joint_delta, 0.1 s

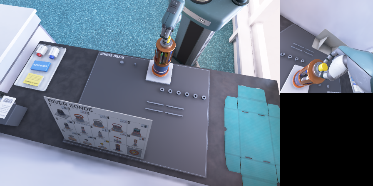R joints -13 -7 133 17 0, 461 111 301, 0 0 -100, 97 24 0, 17, tips 13 24 124, 18 68 125, 6 45 70. Torso joints 612. Base. Camera 823 347 732, -23 -28 -93, -74 68 -2

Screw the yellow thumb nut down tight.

R500500500500500491t484508500i514493500m500500500 B500500500
